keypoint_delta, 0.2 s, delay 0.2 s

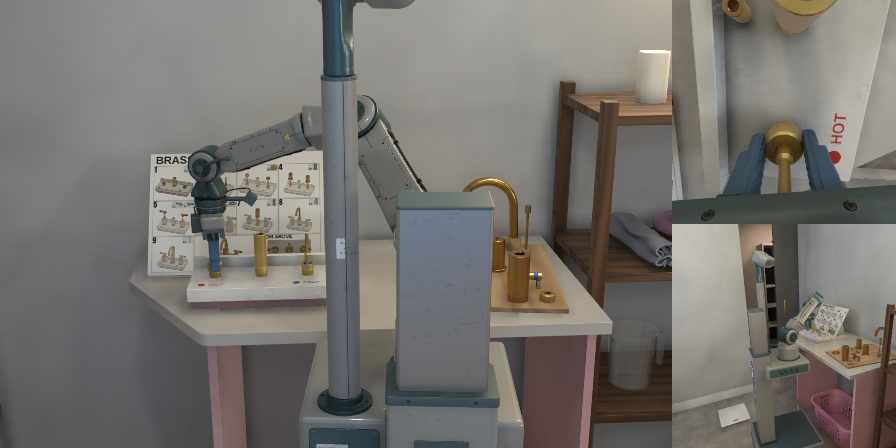R -278 626 1754, 0 100 0, 18 0 -98, 31. Base. Camera 706, -1 29 96, 100 2 0

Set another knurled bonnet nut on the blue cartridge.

R500492500497500514502500486 B500500500
